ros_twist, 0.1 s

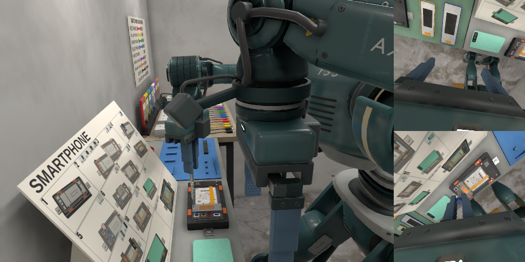R 389 20 964, 0 0 -100, -50 -87 0, 13. L 300 315 1051, 0 0 -100, 0 -100 0, 110. Base. Camera 368 562 1248, 1 -94 -35, -100 1 -5

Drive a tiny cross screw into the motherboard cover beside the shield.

right_twist: {linear: {x: 0.000, y: 0.000, z: 0.000}, angular: {x: 0.01, y: -0.02, z: -2.22}}
right_gripper: {position: 0.000}
left_twist: {linear: {x: 0.000, y: 0.000, z: 0.000}, angular: {x: 0.00, y: 0.00, z: 0.00}}
left_gripper: {position: 0.110}
cmd_vel: {linear: {x: 0.000, y: 0.000}, angular: {z: 0.00}}
